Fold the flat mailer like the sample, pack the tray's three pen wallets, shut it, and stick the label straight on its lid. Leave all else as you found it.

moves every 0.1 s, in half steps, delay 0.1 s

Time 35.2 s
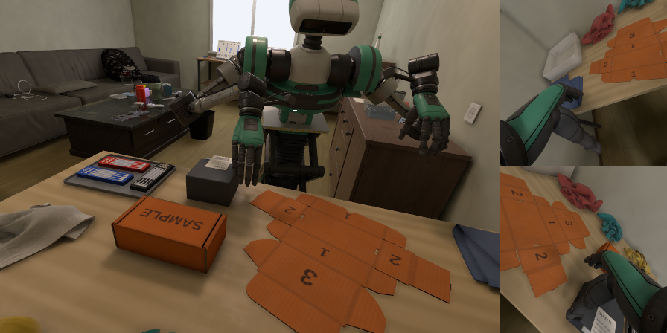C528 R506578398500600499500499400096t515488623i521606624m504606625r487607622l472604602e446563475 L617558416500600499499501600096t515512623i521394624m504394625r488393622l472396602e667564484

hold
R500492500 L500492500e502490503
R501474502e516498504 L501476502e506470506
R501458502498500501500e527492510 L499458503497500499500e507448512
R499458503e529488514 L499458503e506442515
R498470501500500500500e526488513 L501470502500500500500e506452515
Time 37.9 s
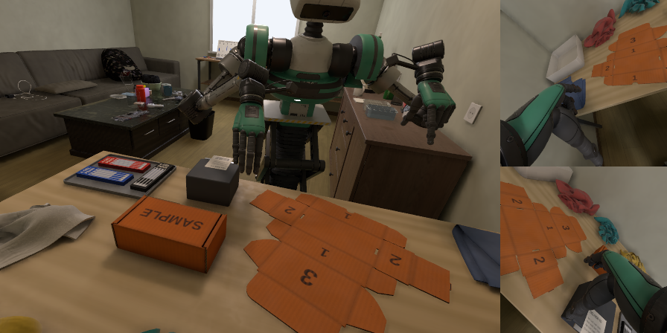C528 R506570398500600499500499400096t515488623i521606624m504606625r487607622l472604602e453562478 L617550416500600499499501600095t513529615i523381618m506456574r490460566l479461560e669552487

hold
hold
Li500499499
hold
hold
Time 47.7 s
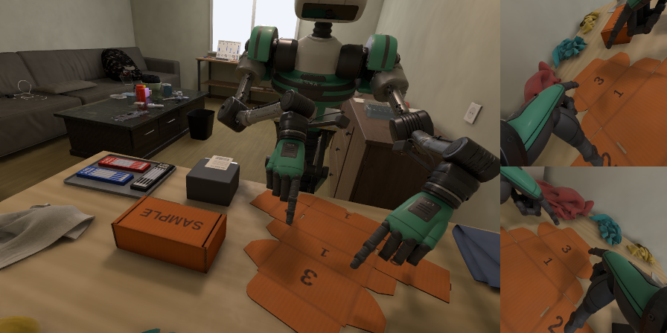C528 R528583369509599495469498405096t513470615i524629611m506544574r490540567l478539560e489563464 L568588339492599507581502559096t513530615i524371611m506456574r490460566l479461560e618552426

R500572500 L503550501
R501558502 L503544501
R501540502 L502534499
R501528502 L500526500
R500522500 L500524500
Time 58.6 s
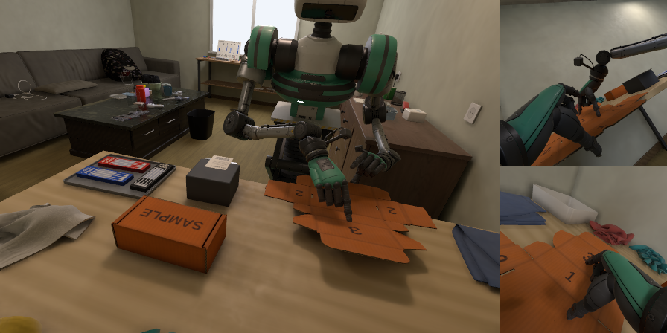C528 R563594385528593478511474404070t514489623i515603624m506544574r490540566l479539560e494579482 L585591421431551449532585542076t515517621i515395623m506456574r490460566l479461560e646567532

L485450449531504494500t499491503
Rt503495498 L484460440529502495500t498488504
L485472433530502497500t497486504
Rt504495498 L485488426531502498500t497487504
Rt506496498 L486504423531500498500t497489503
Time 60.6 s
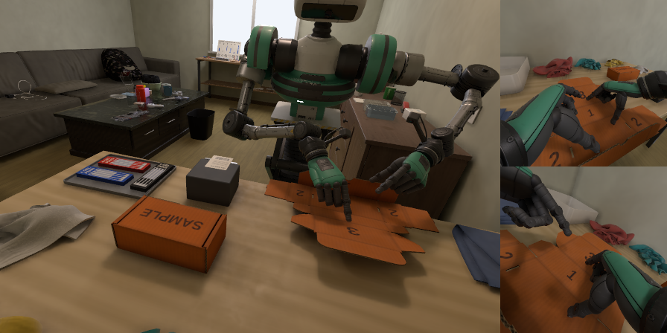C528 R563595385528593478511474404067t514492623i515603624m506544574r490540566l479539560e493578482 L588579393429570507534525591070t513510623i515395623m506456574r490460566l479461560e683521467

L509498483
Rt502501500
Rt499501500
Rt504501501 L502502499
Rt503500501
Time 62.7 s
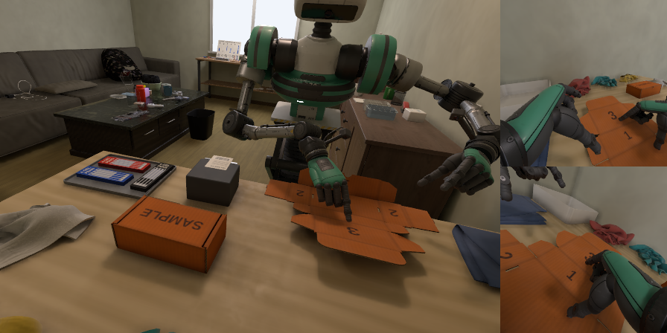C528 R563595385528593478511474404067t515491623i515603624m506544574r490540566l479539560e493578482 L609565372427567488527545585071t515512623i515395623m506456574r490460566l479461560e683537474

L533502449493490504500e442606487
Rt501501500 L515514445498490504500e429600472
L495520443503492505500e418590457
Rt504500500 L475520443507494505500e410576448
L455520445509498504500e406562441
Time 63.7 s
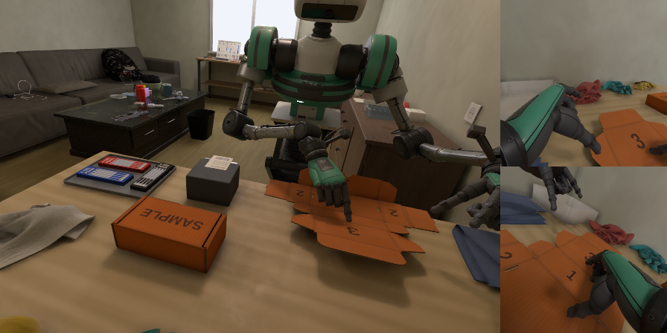C528 R563595385528593478511474404068t515491622i515603624m506544574r490540566l479539560e493578482 L600568347424563486517542589071t515512623i515395623m506456574r490460566l479461560e644573455

Rt504501500 L463496484506502499500e464500477
Rt503501500 L481498490e481500488
Rt505500500
Rt503501501
Rt501501501 L502502499
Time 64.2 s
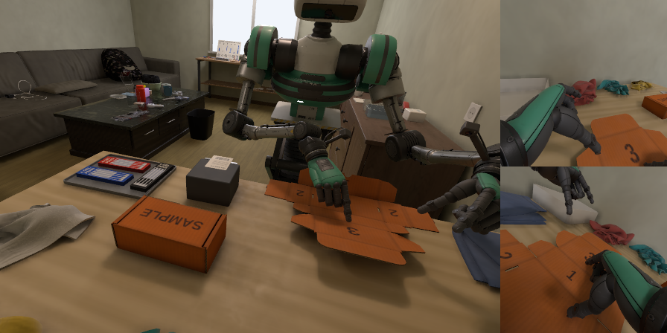C528 R563595385528593478511474404067t515491622i515603624m506544574r490540566l479539560e493578482 L592567344423564489519538591071t515512623i515395623m506456574r490460566l479461560e635574450

Rt504501500
Rt503501500
Rt503501500
Rt504501500
L502504496
Rt502501501
Rt504501501 L501502497
hold
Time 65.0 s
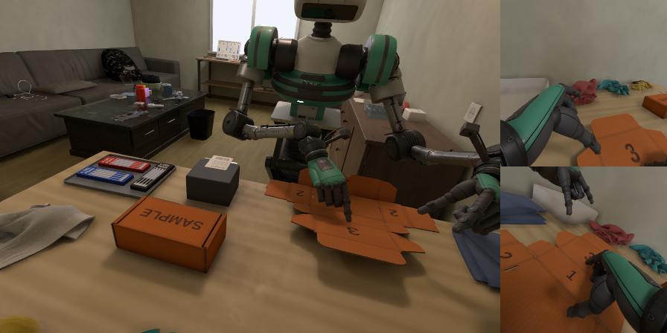C528 R563595385528593478511474404067t515491622i515603624m506544574r490540566l479539560e493578482 L592567344424564489519538591071t515512623i515395623m506456574r490460566l479461560e635574450

Rt503501500
Rt501501500
R503522501t501507503i500497501 L501502497
R503502501t500511503i500492501 L500502491501500502500
R501480502t500515502i500488501e488496495 L497504486
R489466504496500498500t500512500i500489500e474490494 L495506482499500503500
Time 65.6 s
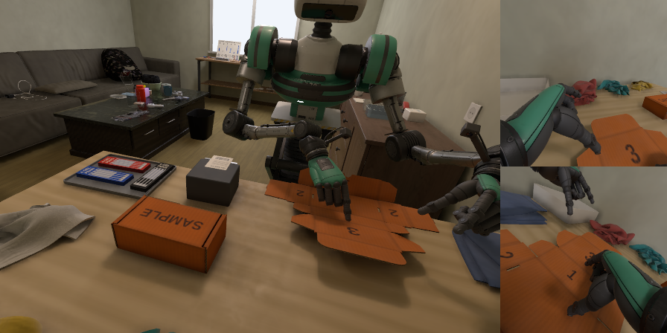C528 R563594385528594479511475404059t515497625i515597626m506544574r490540566l479539560e493578482 L592568343423563490518537591071t515512623i515395623m506456574r490460566l479461560e635574450

R470462512500494500500t500507499i500490499 L493506483497498502500
R449468527505488501500t500501500i500496500r500500499 L490508483497496502500
R431472537510484501500t501518499i501480499m500500498r500500497l500500498 L492510482497496502500
R422480545514480504500t500503500i500497500m501500500r500500499l500501500 L492514477497496502500
R420486546515476505500t501515499i501485499m500500498r500500499l500500499 L491516475497496502500
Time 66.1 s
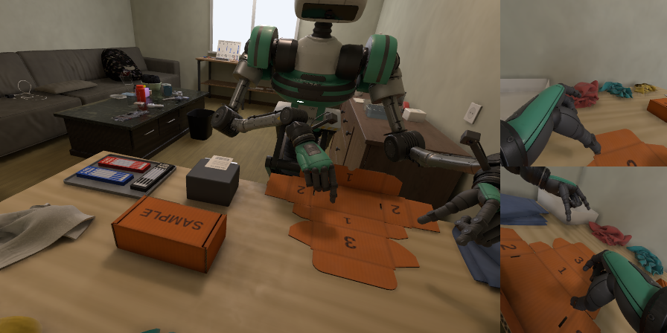C528 R552586391529594484518478404033t515514625i516579626m506544573r490540565l479539559e482575482 L590570338422561487516540590071t515512623i515395623m506456574r490460566l479461560e632573447

R427494546516474507500t500493500i500509500m500500501r500500502l500500501 L491516475497494502500
R435500544514472508500r500500501 L492514474495494503500
R445512541512468509500i499510500 L492518470495492503500
R453520538512466509500 L490524466495492503500
R461530536512466509500 L488528463494490501500
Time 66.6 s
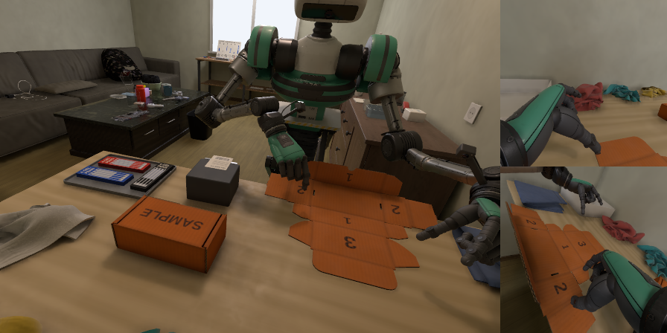C528 R536587403524597501542491410039t515510625i515585625m506544574r490540566l479539559e466569488 L587574331421559481510543589071t515512623i515395623m506456574r490460566l479461560e628572444

R466534533511470507500 L490532462492488502500
R474536524508476507500 L488534467494490501500
R484534516505484504500 L489536476497492502500
R493530508 L488532486
R499528503 L490532494
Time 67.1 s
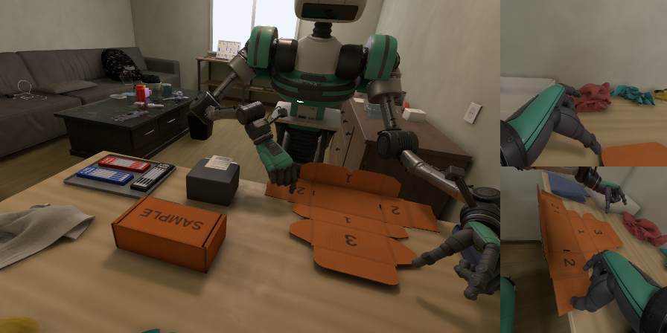C528 R529595410517598512560499420040t515509624i515585625m506544574r490540566l479539559e461566491 L584582323422556472503548588071t515512623i515395623m506456574r490460566l479461560e622570440

R500530500 L490528499
R500532500 L491524500
R499530503 L494516501
R499530503503500501500t499501500
hold
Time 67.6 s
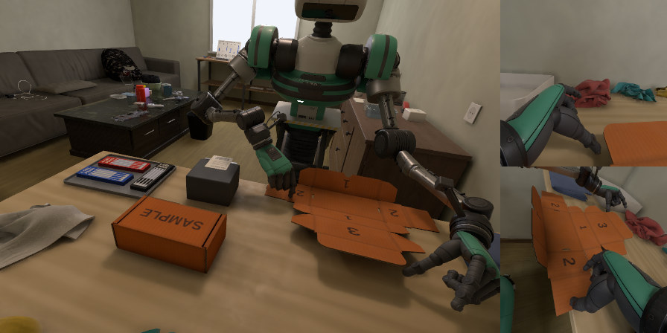C528 R529598409516598512560499420042t516508624i515585625m506544574r490540566l479539559e461567492 L582587323422556472503548588071t515512623i515395623m506456574r490460566l479461560e619569440

Rt498502500
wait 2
Rt498503501i500501501
Rt497504501 L500502496
hold
Ri500502500
Rt498502500i500501500
Rt499506500i500495500m500500499r500500499l500500499
Rt500510500i501490500m500500497r500500497l501500497
Rt500512500i501489500
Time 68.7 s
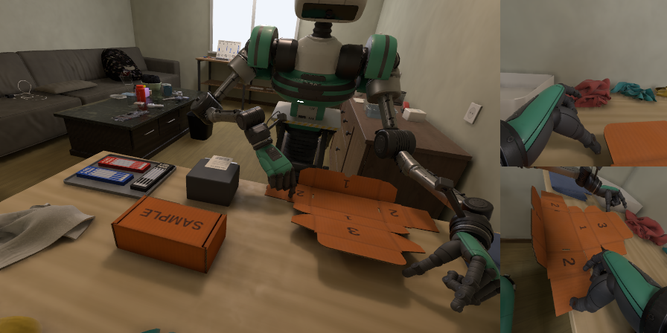C528 R529598409516598512560499420042t516507624i515584625m506544574r490540565l478539559e461567492 L582588323422556472503548588071t515512623i515395623m506456574r490460566l479461560e619569440

R499530505t499510500i500492500m500500497r500500497
Rt499508500i500494500m500500497r500500497l501500498
Rt499507500i500495500m500500497l500500498
Rm500500497r500500497l500500498 Lt499517492
Rt499506500i500496500m500500497r500501498l500501498 Lt498519491
Rt499505500i500497500m500500499l500501499
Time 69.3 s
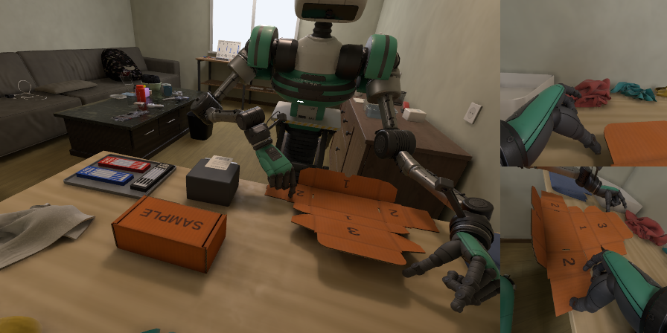C528 R529598409516598512560499420042t516507624i515584625m506544568r490540561l479539555e461567492 L582588323422556472503548588074t514514622i515395623m506456574r490460566l479461560e619569440

Rt499504500i500498500m500500501r499501501l500501501
Rt499503500m500500502l500500502
Ri500499500m500500503r500500502 Lt500501500
Rr500500502l500499502
Rm500500502r500500502
Rm500500502r500500502l501499502
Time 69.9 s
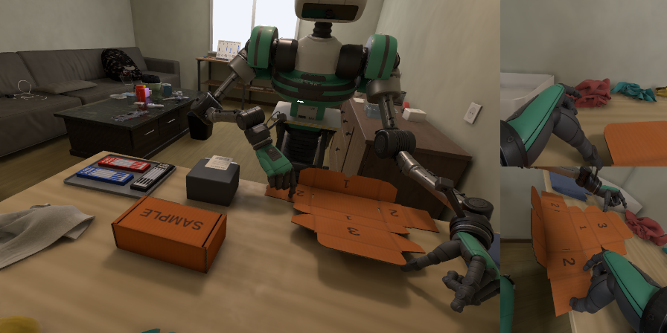C528 R529598409516598512560499420042t516507624i515584625m506544570r490541562l478540556e461567492 L582588323422556472503548588088t513528616i515395623m506456574r490460566l479461560e619569440

Ri500499500 Lt500503498
Rm500500502r500500501
Rt499502501r500500501
hold
Rl500500501
hold
Ri500500501 L498502497
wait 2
Rt499505500i500497500l500500499 L499504498
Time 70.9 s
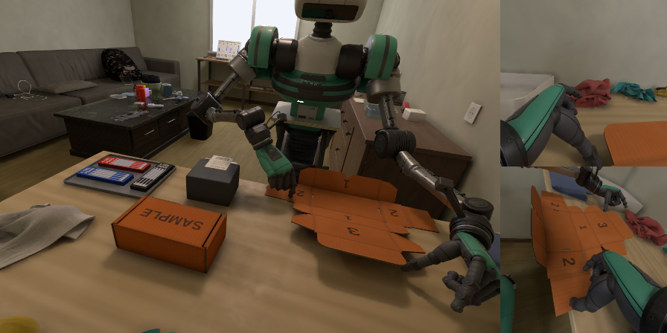C528 R529598409516598512560500420042t516507624i515584625m506544572r490541564l479539559e461567492 L582588323422556472503548588090t513531614i515395623m506456574r490460566l479461560e619569440

Rt499508500i500494500m500500498r500500498l500501498
Rt499509500i500493500m500500497r500500497
Rt499508500i500494500l501501497
Rt499506500i500496500m500500497r500500497 L490502499
Rt499505500i500497500r500501498l500500498 L478506501
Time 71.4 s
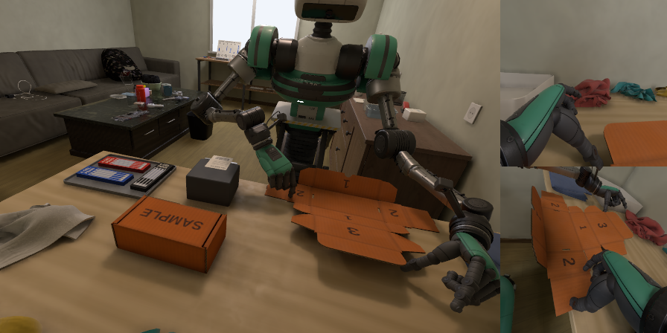C528 R529598409516598512560499420042t516507624i515584625m506544570r490541562l479540556e461567492 L582588323422556472503548588090t513531614i515395623m506456574r490460566l479461560e619569440

Rt499504500i500498500m500500499r500501500 L465506504e498508508
Rm500500501r500500501l500500501 L465500506e503510510
Rt499503500i500499500m500500502r500500502 L473484506e506508510
Rm500500502l501500502 L484462504500500500500e508506509
Rm500500502r500500502l500499502 L491440508502502499500t501500500
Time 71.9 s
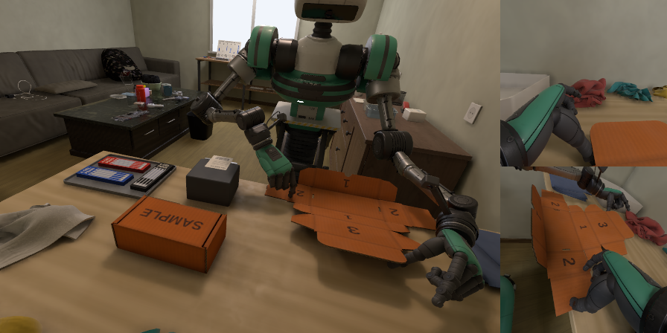C528 R529598409516598512560499420042t516507624i515584625m506544569r490541561l479540555e461567492 L575587325422556472503548588090t513531614i515395623m506456574r490460566l479461560e619571442

Rm500500502 L496422518508506498500
Rr500499502 L501416530514512497500
Rl500500501 L501422543519516494500t502499501
Ri500500501m500500501 L500438557523518492500t502499501
L500454573525520491500t502498501
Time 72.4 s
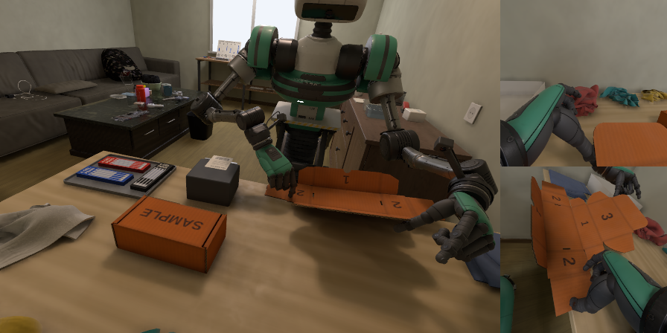C528 R529598409517598511560499420042t516507624i515584625m506544572r490540564l478539557e461567492 L575568331422560482510541591090t513530614i515395623m506456574r490460566l479461560e626570442

L502472584526520490500t502499501
L503494590526522490500
L503518590524522489500t502501500
L503540586523522487500t502501499
Rt499502501 L499554579523520487500t503502499
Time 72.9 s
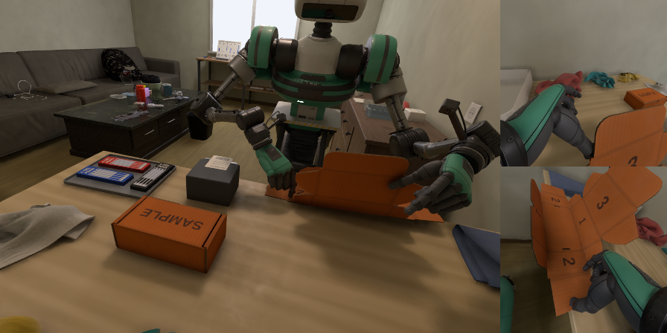C528 R529598409517598511561499420042t516507624i515584625m506544572r490540564l478539558e461567492 L576563354428569508529520594086t514526617i515395623m506456574r490460566l479461560e636571447

L497566571520520486500t503502499
L497568559518520487500
Rt499503500i500499500 L497566552518518487500
Rt499506500i500496500m500500499r500500499 L499556547515514489500t499502499
Rt499507500i500495500m500500497r500501498l501501498 L503544542506508494500t497501499
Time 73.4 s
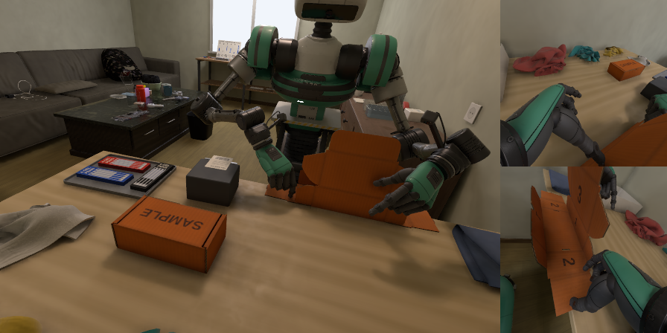C528 R529598409516598512561499420042t516507624i515584625m506544572r490540564l478539558e461567492 L576578372439573531545500589086t518527617i515395623m506456574r490460566l479461560e642573454

Rt499506500i500496500r500500497 L506534535t496501499
Rt499505500i500497500r500501498 L508528526t495500499
Rt499504500i500498500 L504522516
L501514506t495500499
Ri500499500m500500501r500500501l500499501 L498504485502500499500
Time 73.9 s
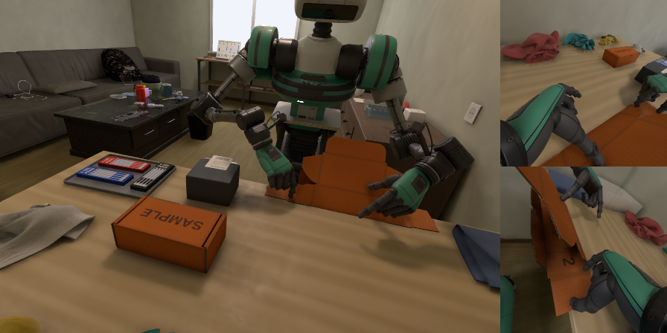C528 R529598409516598512561499420042t516507624i515584625m506544569r490541562l479540556e461567492 L578586381442574535548496588087t515527616i515395623m506456574r490460566l479461560e645576461

Rt499503500m500500502 L498492448
Rt499503501r500499502 L501490412502500499500t497501500
Rl500500501 L510500393503498501500t499501500
Rm500500501 L526510393502496503500t500501500
Rl500500501 L547514404497494506500t502500500
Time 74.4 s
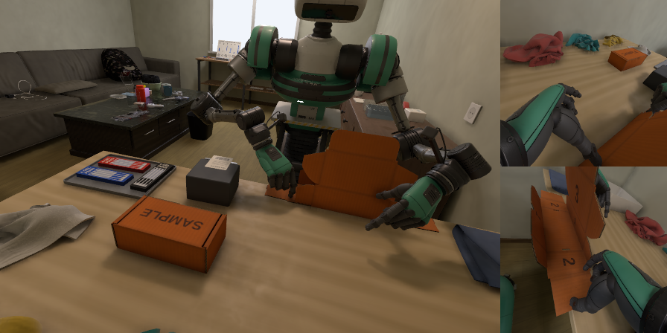C528 R529598409516598512560500420042t516507624i516585625m506544571r491540563l479539557e461567492 L578586367442573536548494588087t512528616i515395623m506456574r490460566l479461560e640571449

Rm500500501 L567512427493492508500t502501500
Rt499502500r499500501 L583510455490490506500t501503498
L588506485490490503500
L585502512490492503500
L567500521493494504500
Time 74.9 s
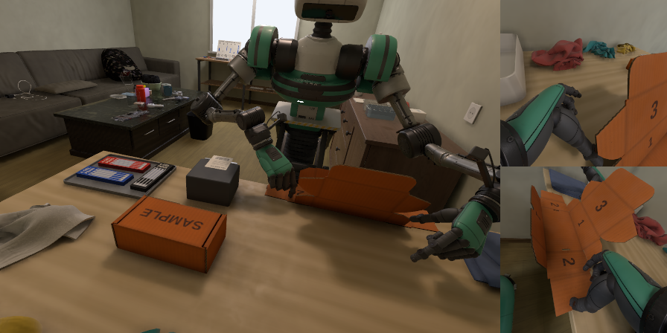C528 R529598409516598512561500420042t516507624i516584625m506544572r490540564l479539558e461567492 L595588352437572529543501590089t513530615i515395623m506456574r490460566l479461560e640565442

L536500514
hold
hold
R503498505502506499500i500498501 L510504522501500497500
R509470504503514498500t499512500i500488500 L522508550500502496500
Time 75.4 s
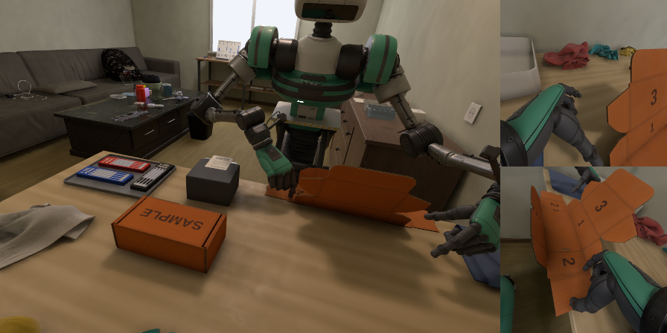C528 R529598409516598512560500420042t516507624i516584625m506544572r490540565l478539558e461567492 L604588355434571525540505591091t513531613i515395623m506456574r490460566l479461560e645567447

R517458502502526496500t501527497i502472496m500500498r500501498l501500498 L527508568501502493500
R523464501500534496500t503541490i504461488m500500497r500500497 L523506572501504493500
R527482503501536497500t499496501i499502501m500500502r500500502l500500502 L517510571501506493500
R519492501501524497500t499489503i498511504 L510510545
Rt498485505m500500502r500500502l500500502 L503504517
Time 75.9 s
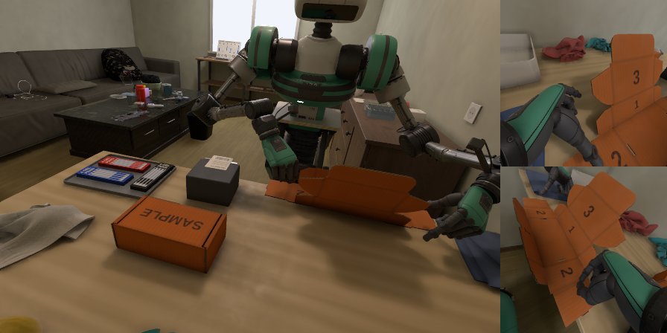C528 R533591410521597509542500409000t517539620i518553619m506544570r490540563l479539557e463568492 L609590370439575526542503591091t513531613i515395623m506456574r490460566l479461560e653571461

Rm500500501r500500501l500500501
Rt500502500m500500501
hold
Rl501500500 L501498502
R503498501500504500500 L501500511499502498500
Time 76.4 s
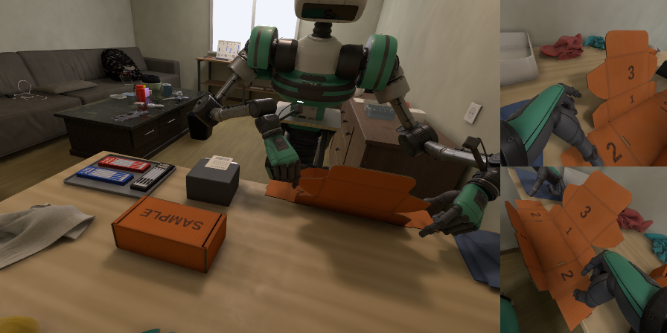C528 R534591410522597509538500407018t515524625i515570625m506544574r490540566l478539560e464569492 L610590372440575527543503590091t513531613i515395623m506456574r490460566l479461560e653572463

R510496501502512499500 L505504525498504497500
R520498503501522497500 L509512543499506489500
R531498501501530495500 L514518557498510485500
R538500499501534493500 L512514546498510488500
R545500498502536492500 L507508524
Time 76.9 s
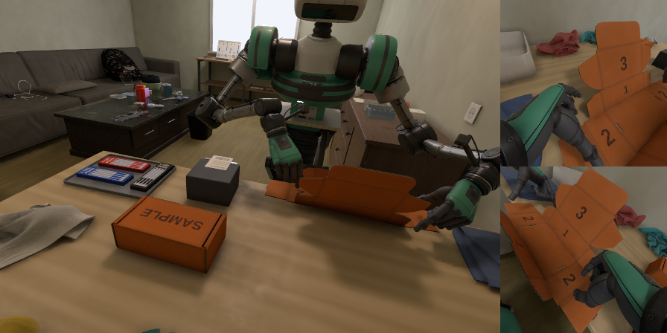C528 R538590409525597506525500403018t515524625i515570626m506544574r490540566l479539560e467571492 L612592380446579528547501588091t513531613i515395623m506456574r490460566l479461560e657572469

R550502495501536490500
R554502490500536488500
R565504488499536487500
R575504487499534487500
R586514486499530489500
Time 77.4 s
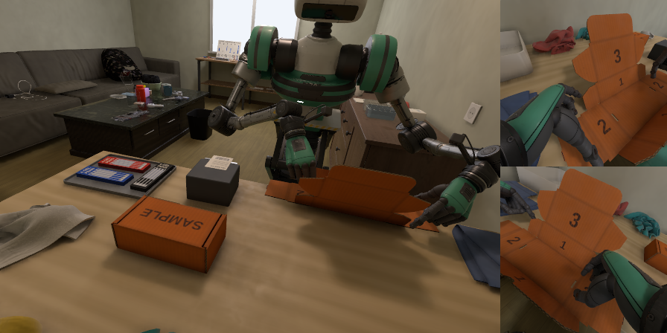C528 R551590407535593497493500400018t515524625i515570626m506544574r490540566l479539560e480578490 L613593383449581529549501587091t513531613i515395623m506456574r490460566l479461560e658572471

R590524481497526490500
R568530486499518494500
R531528494e522504499
R504530500
R497532499
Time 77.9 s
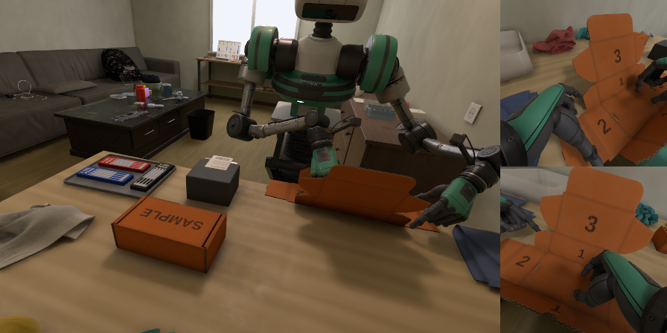C528 R569596403541591490475500403018t515524625i515570626m506544574r490540566l479539560e496582488 L613593383448581529549501587091t513531613i515395623m506456574r490460566l479461560e658572471

R498526501
hold
R500524500501500502500i499500500 L501502497
Rt498500500
hold
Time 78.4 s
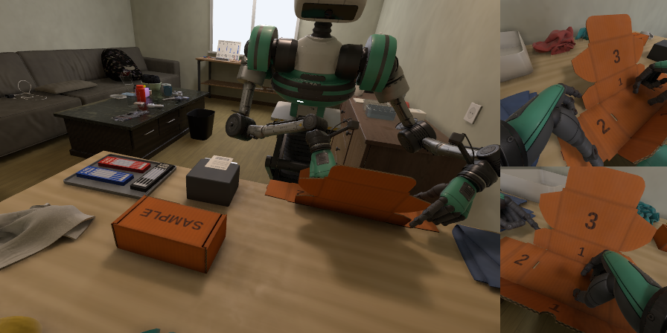C528 R569598403542590489475499403018t516523624i516570625m506544574r490540566l479539560e495582489 L613593383449581529549501587091t513531613i515395623m506456574r490460566l479461560e657572471

R501524502
hold
Ri498500500 L502500496
Rt497501500
hold
Ri499500500
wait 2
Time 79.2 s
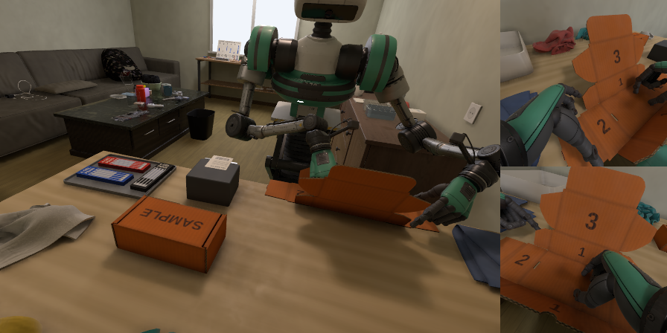C528 R569598403542590488475499403018t515524624i515570625m506544574r490540566l479539560e495582489 L613593383448581529549501587091t513531613i515395623m506456574r490460566l479461560e658572471

L492510518502498499500
L486516540
L489508550502502499500
L498494545502510499500
L493490541500514500500
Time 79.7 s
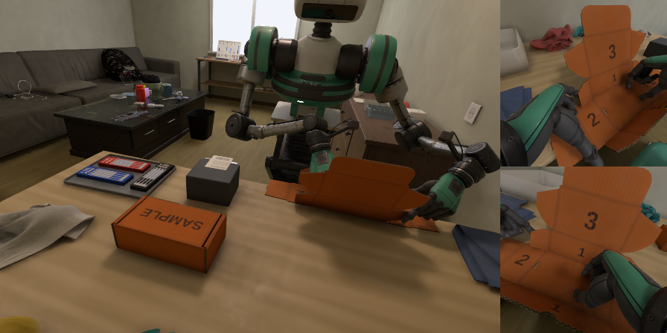C528 R569598403542590488475499403018t515524624i515570625m506544574r490540566l479539560e495582489 L611594391449581529549500587091t513531613i514394623m506456574r490460566l479461560e658573477

L484492537498516504500
L472496532498514504500
Rt497501501 L464500523498512504500
L458504510498510501500
L455506498498508501500
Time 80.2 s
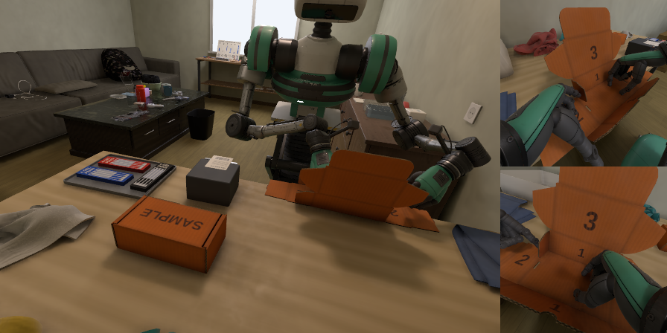C528 R569598403542590489475499403018t515524624i515570625m506544574r490540566l479539560e495582489 L606593399451581533559503581091t513531613i514394623m506456574r490460566l479461560e659574482

L457510485
Rt497500500 L466514480
L490508494500496500500t501497502
Ri500499500 L513504511501490502500t501495504
L539504512501484502500t501493505
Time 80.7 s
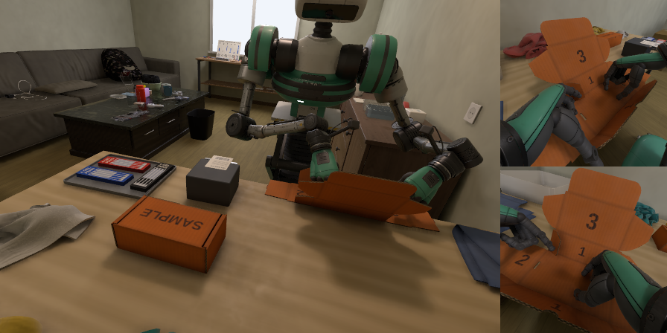C528 R569597403542590488475499403018t515524625i514570625m506544574r490540566l479539560e495582489 L600593398453581534560502580092t513533612i515396624m506456574r490460566l479461560e657574478

L555502503502480499500t502493504
Rt497500499 L543510491502474499500t500501499
L520520482503468498500t499505497
L498524471500464500500t499505497
Rt496500500 L487518461498462501500
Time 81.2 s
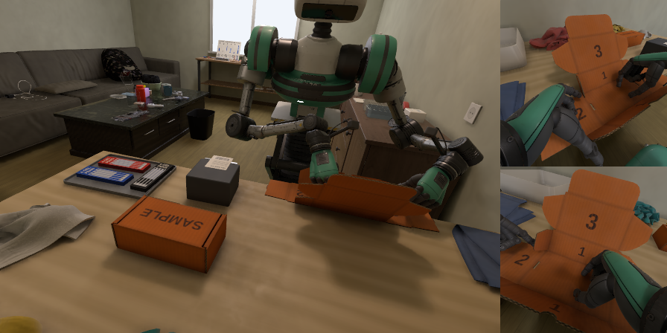C528 R569598403542590488475499403018t516523624i515570625m506544574r490540566l479539560e495582489 L608596397447581524542500591087t514527616i515395623m506456574r490460566l479461560e658575487

L489506453496464500500
L493496447497464499500
L493490447502464499500
L488488454504466500500t502499501
L481490471504468500500t502498501
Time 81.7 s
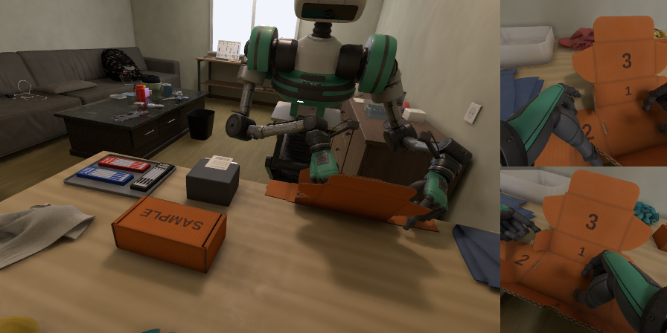C528 R569598403542590488475499403018t515523624i515570625m506544574r490540566l479539560e495582489 L605596385442581506512501599090t512531614i515395623m506456574r490460566l479461560e653578487

L474494487504470500500t503497502
Rt496501501i500499501 L470496501504470500500
L470500512504472500500t504498501
L474506527506478499500t504499501
L477510532506486499500
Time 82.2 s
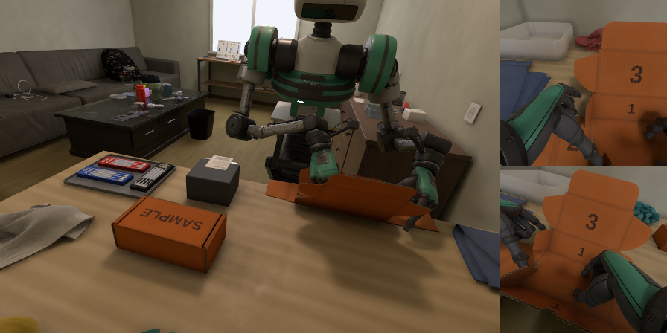C528 R569598403542590488475499403018t516524625i515569626m506544574r490540566l479539560e495582489 L599594384441581494487497599088t514528615i515395623m506456574r490460566l479461560e647582488

Rt495500500i499500500 L488514519505496501500t502501500
L496514500502504503500t500501500
L501510490502506503500t499500500
Ri499500499 Lt498499500
Ri500500499 L501502497t498499500
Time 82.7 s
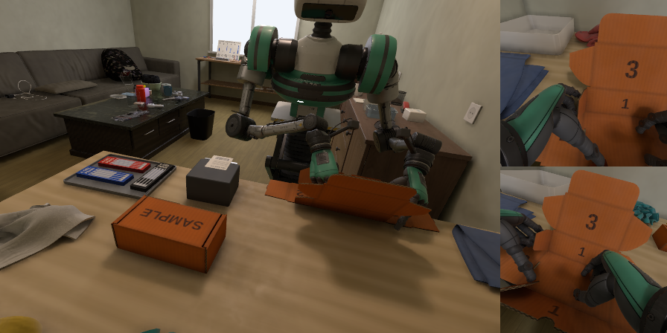C528 R569597403542590488475499403018t515524625i515570626m506544574r490540566l479539560e495582489 L597596387440580496485494599087t516528616i515395623m506456574r490460566l479461560e644583491

Rt495500499 Lt498500500
Lt498501499
Lt498501499
hold
L501504497
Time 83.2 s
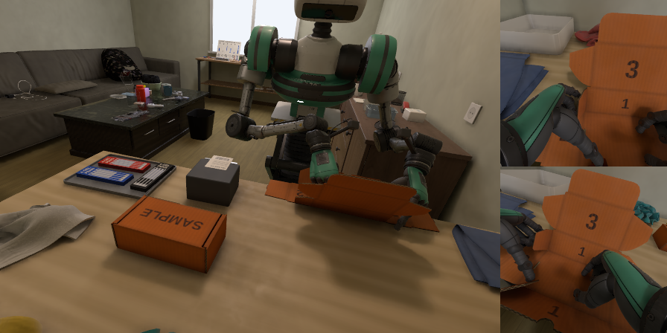C528 R569598403542590489475499403018t515524624i515570625m506544574r490540566l479539560e495582489 L597596387440580496485494599087t514528616i515395623m506456574r490460566l479461560e645583491

hold
hold
hold
L516504484498510504500
L533504470496518509500
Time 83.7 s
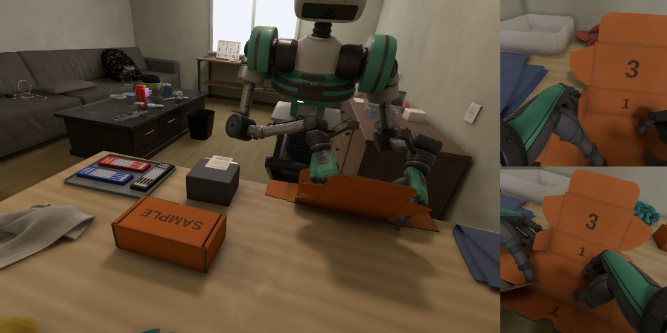C528 R569598403542590489475499403018t515524624i515570625m506544574r490540566l479539560e496582489 L597597387440580496486494599087t514528615i515395623m506456574r490460566l479461560e645583491

L540498470495522515500e522488474
Rt494500501 L530492483494524517500t500501499
L509492492493528520500t500503498
Ri499499501 L494494497493530520500
L483502503497532523500
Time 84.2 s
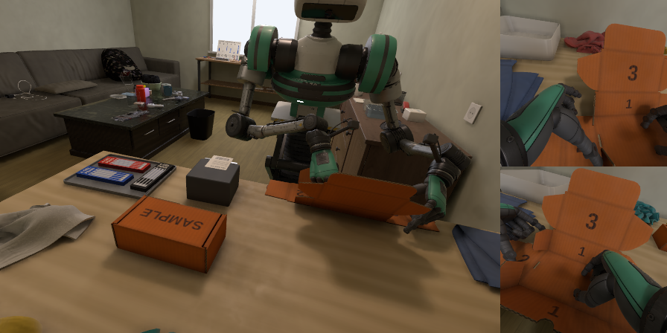C528 R569598403542590489475499403018t515524625i515570625m506544574r490540566l479539560e495582489 L602595383430571507509499600089t513529614i515395623m506456574r490460566l479461560e649580486

L477508508499534523500t500501500
Ri500499500 L479512512501536522500
L485508513502536520500
L495504515504532516500
Rt494499499 L501500518507528512500
